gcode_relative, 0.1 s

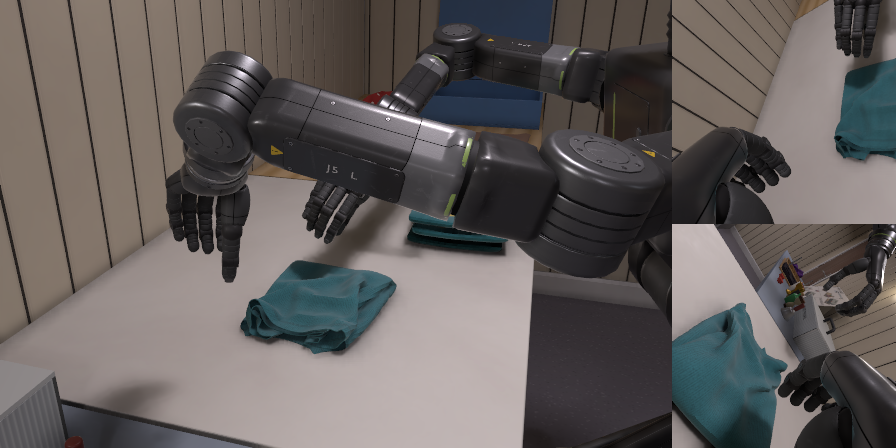R 541 16 85, 44 19 -88, 16 95 28, 62, tips 15 8 124, 21 85 125, 4 85 125, -13 86 122, -27 86 110. L 631 325 184, 8 -3 -100, -43 90 -7, 52, tips 15 -14 124, 21 -80 125, 4 -80 125, -13 -80 122, -28 -83 109. Base. Camera 437 944 479, 10 -92 -38, -99 -10 -1

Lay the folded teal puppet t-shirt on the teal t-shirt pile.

T1 G91 G1 X-5.3 Y1.7 Z-1.7 A1.4 B4.2 C-2.3 S61.2
T2 G91 G1 X0.0 Y0.0 Z0.0 A0.0 B0.0 C0.0 S52.1
